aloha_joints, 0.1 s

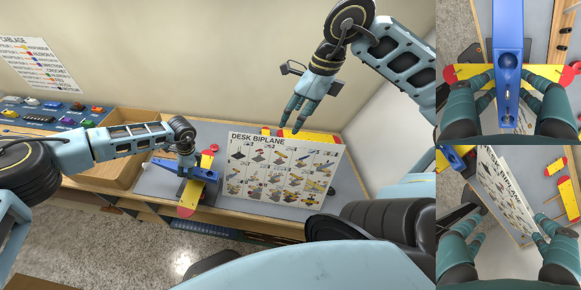R joints 109 85 -82 119 -75 112 -80, 362 -360 413, 1 0 -100, 46 -89 0, 84, tips 19 -50 131, 19 50 131, -19 50 131, -19 -50 131. L joints 91 4 -111 79 -84 70 37, 451 -41 166, -1 0 -100, 80 -59 -1, 33, tips 19 24 130, 19 -25 131, -19 -25 131, -19 24 130. Torso joints 855. Base. Head -21 50. Camera 125 -30 700, 59 -22 -77, -35 -94 0
[1.588, 0.068, -1.929, 1.379, -1.471, 1.226, 0.652, 0.29, 0.019, 0.024, 0.130, 0.019, -0.025, 0.131, -0.019, -0.025, 0.131, -0.019, 0.024, 0.130, 1.900, 1.477, -1.436, 2.079, -1.311, 1.950, -1.394, 0.75, 0.019, -0.050, 0.131, 0.019, 0.050, 0.131, -0.019, 0.050, 0.131, -0.019, -0.050, 0.131, 0.855, 0.000, 0.000, 0.000, -0.361, 0.880]

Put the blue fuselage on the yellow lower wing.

[1.552, 0.055, -1.952, 1.352, -1.496, 1.194, 0.651, 0.16, 0.019, -0.004, 0.118, 0.019, 0.019, 0.104, -0.019, 0.019, 0.105, -0.019, -0.017, 0.107, 1.900, 1.476, -1.437, 2.077, -1.312, 1.949, -1.394, 0.75, 0.019, -0.050, 0.131, 0.019, 0.050, 0.131, -0.019, 0.050, 0.131, -0.019, -0.050, 0.131, 0.855, 0.000, 0.000, 0.000, -0.361, 0.880]
